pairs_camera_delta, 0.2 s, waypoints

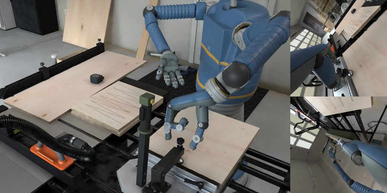R 127 -222 1649, -2 -33 -94, 12 94 -33, 43, tips 93 165 119, 46 224 161, 8 245 162, -30 231 155. L 132 156 1111, -19 96 22, 84 27 -46, 47, tips 26 -25 198, 27 -125 200, 10 -70 119, -18 -65 106. Camera 962, 1 -87 -50

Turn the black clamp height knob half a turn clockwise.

R: position x=+0 y=+0 z=+0 rotation rx=-0.2 ry=+0.1 rz=-0.4 grip=-1 thumb thumb_x=+0 thumb_y=+0 thumb_z=+0 index index_x=+1 index_y=+4 index_z=-6 middle middle_x=+0 middle_y=+0 middle_z=+0 ring ring_x=+0 ring_y=+0 ring_z=+0 | L: position x=+7 y=-30 z=-6 rotation rx=+0.0 ry=-0.5 rz=+0.1 grip=-1 thumb thumb_x=+1 thumb_y=+0 thumb_z=+1 middle middle_x=+0 middle_y=+0 middle_z=+0 ring ring_x=+0 ring_y=+0 ring_z=+0
